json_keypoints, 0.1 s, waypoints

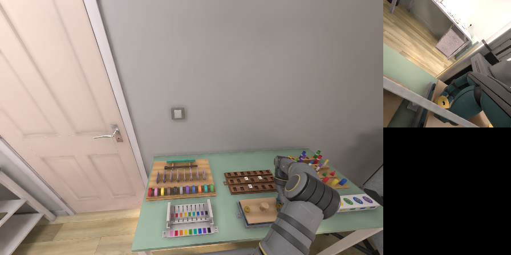R 314 -308 61, -1 0 -100, -95 31 1, 19, tips 12 21 104, 18 54 105, 3 53 105. Base. Camera 29 150 724, 84 -8 -53, -9 -100 0
{"arm": {"points": [314.2, -308.6, 181.1, 332.3, -314.2, 61.0, 294.9, -302.2, 61.2], "thumb": [12.3, 21.4, 104.3], "index": [18.0, 53.9, 105.4], "middle": [3.2, 52.5, 105.1]}, "base": [0.0, 0.0, 0.000]}

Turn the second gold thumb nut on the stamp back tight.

{"arm": {"points": [314.0, -308.6, 180.8, 325.6, -312.0, 60.7, 301.3, -304.3, 60.8], "thumb": [13.0, 24.4, 103.8], "index": [18.3, 51.8, 104.8], "middle": [3.6, 51.3, 104.5]}, "base": [0.0, 0.5, 0.000]}
